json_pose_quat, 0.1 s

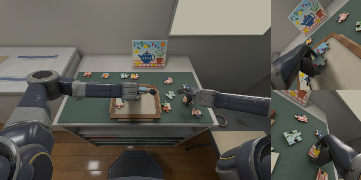R 454 -323 23, 2 -1 -100, 94 -33 2, 28, tips 15 17 124, 15 76 125, 6 43 71, -10 40 63, -21 39 57. L 477 -2 44, 2 0 -100, -100 9 -2, 32, tips 15 -15 124, 15 -79 126, 6 -44 71, -10 -41 63, -22 -40 57. Base. Head 0 54. Camera 107 -2 606, 59 0 -81, 0 -100 0
{"right": {"position": [0.454, -0.323, 0.023], "rotation": [0.010, 0.815, 0.579, 0.005], "gripper": 0.028, "thumb": [0.015, 0.017, 0.124], "index": [0.015, 0.076, 0.125], "middle": [0.006, 0.043, 0.071], "ring": [-0.010, 0.040, 0.063], "little": [-0.021, 0.039, 0.057]}, "left": {"position": [0.477, -0.002, 0.044], "rotation": [0.007, -0.675, 0.738, -0.010], "gripper": 0.032, "thumb": [0.015, -0.015, 0.124], "index": [0.015, -0.079, 0.126], "middle": [0.006, -0.044, 0.071], "ring": [-0.010, -0.041, 0.063], "little": [-0.022, -0.040, 0.057]}, "base": [0.000, 0.000, 0.000], "head": [-0.002, 0.943]}

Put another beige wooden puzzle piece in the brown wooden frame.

{"right": {"position": [0.454, -0.322, 0.024], "gripper": 0.013, "thumb": [0.016, 0.021, 0.124], "index": [0.016, 0.072, 0.124], "middle": [0.006, 0.043, 0.068], "ring": [-0.010, 0.041, 0.061], "little": [-0.021, 0.040, 0.055]}, "left": {"index": [0.015, -0.080, 0.126], "middle": [0.006, -0.044, 0.074], "ring": [-0.010, -0.041, 0.065], "little": [-0.021, -0.040, 0.058]}}
